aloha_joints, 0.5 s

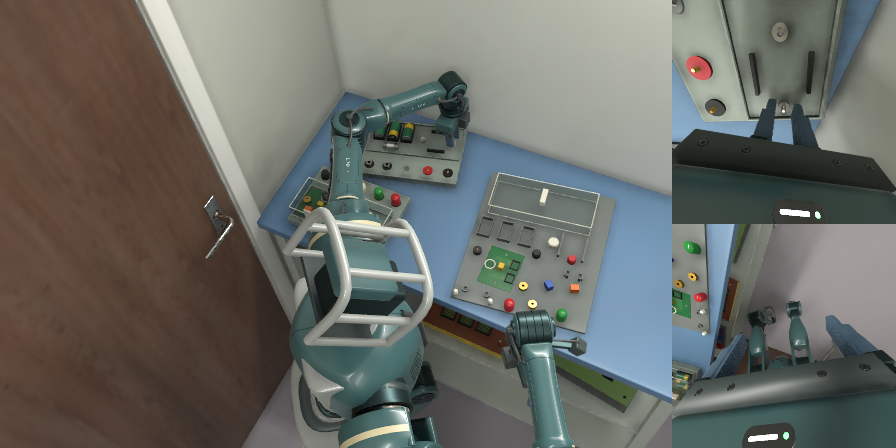R joints 116 39 -87 119 -63 96 -97, 334 -113 1103, 0 0 -100, 0 -100 0, 110. L joints 90 85 -100 67 -86 81 -56, 376 643 901, 0 0 -100, 62 78 0, 23. Torso joints 383. Base. Camera 93 -585 2477, -4 55 -84, 98 -15 -15
[1.575, 1.475, -1.746, 1.177, -1.503, 1.413, -0.975, 0.21, 2.019, 0.672, -1.521, 2.084, -1.101, 1.677, -1.693, 1.00, 0.383, 0.000, 0.000, 0.000]

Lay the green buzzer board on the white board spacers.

[1.610, 1.531, -1.673, 1.488, -1.563, 1.506, -0.831, 0.23, 2.019, 0.672, -1.521, 2.083, -1.101, 1.677, -1.694, 1.00, 0.383, 0.000, 0.000, 0.000]
